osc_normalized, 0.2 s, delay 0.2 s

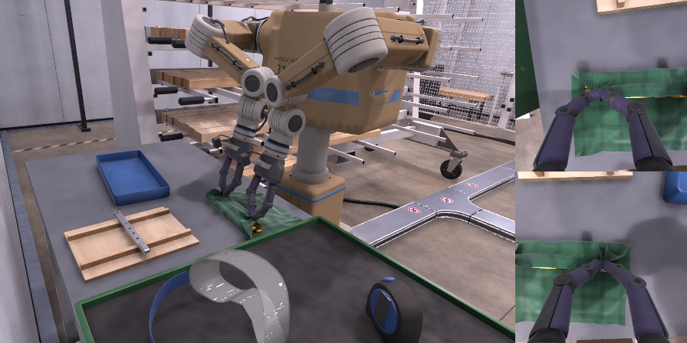R 341 -33 44, 33 -7 -94, -20 -98 0, 0, tips 0 -8 147, 0 7 148. L 370 112 44, 32 -7 -94, -19 -98 0, 0, tips 0 6 147, 0 -8 148. Base. Camera 904 653 459, -66 -66 -37, -72 69 5

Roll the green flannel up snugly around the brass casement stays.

[0.000, 0.000, 0.000, 0.000, 0.000, 0.000, 0.70, 0.000, -0.087, 0.025, 0.000, 0.118, 0.032, -0.001, 0.002, -0.003, 0.000, 0.000, 0.000, 0.70, 0.000, 0.094, 0.025, 0.000, -0.110, 0.033, 0.000, 0.000, 0.000]
